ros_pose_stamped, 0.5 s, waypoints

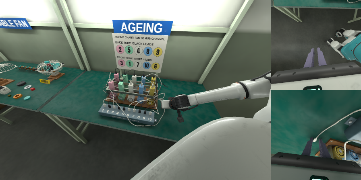R 383 -451 17, 46 -28 -85, 52 85 0, 28. L 329 292 341, 0 0 -100, -56 -83 0, 14. Base. Head -31 42. Camera 141 -43 565, 63 -39 -67, -52 -85 0
right_pose: {position: {x: 0.3834, y: -0.4514, z: 0.0166}, orientation: {x: 0.260, y: 0.925, z: -0.077, w: 0.268}}
right_gripper: {position: 0.0276}
left_pose: {position: {x: 0.3290, y: 0.2920, z: 0.3409}, orientation: {x: 0.957, y: -0.290, z: 0.002, w: 0.000}}
left_gripper: {position: 0.0144}
base: {forward: 0.0000, left: 0.0000, turn_left: 0.000}
head: {pan: -0.546, tilt: 0.735}

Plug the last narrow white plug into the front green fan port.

right_pose: {position: {x: 0.3832, y: -0.4518, z: 0.0144}, orientation: {x: 0.261, y: 0.925, z: -0.076, w: 0.266}}
right_gripper: {position: 0.0000}
left_pose: {position: {x: 0.3289, y: 0.2924, z: 0.3398}, orientation: {x: 0.956, y: -0.294, z: 0.007, w: 0.002}}
base: {forward: 0.0005, left: -0.0001, turn_left: 0.000}
head: {pan: -0.547, tilt: 0.735}
